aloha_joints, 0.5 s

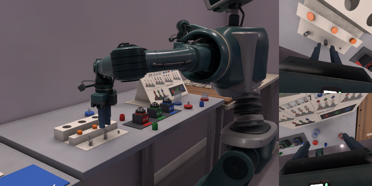R joints 97 65 -79 107 -82 106 -136, 419 -317 217, 0 0 -100, -1 -100 0, 110. L joints 98 83 -107 120 -94 81 -128, 353 372 65, 0 0 -100, 25 -97 0, 31. Torso joints 404. Base. Camera -346 1084 406, 59 -78 -22, -80 -60 0
[1.704, 1.454, -1.871, 2.100, -1.643, 1.420, -2.235, 0.28, 1.696, 1.136, -1.379, 1.875, -1.428, 1.844, -2.370, 1.00, 0.404, 0.000, 0.000, 0.000]

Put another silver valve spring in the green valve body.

[1.667, 1.445, -1.888, 2.094, -1.674, 1.375, -2.226, 0.28, 1.696, 1.136, -1.379, 1.875, -1.428, 1.845, -2.370, 1.00, 0.404, 0.000, 0.000, 0.000]
